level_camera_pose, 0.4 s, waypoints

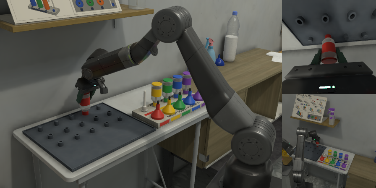R -230 557 1256, -35 87 35, -71 0 -71, 46. Base. Camera 641, 1 39 92, 100 -2 0
R443639564465587535429500429046 B500500500

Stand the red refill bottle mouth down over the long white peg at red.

R443635564465586536428500430043
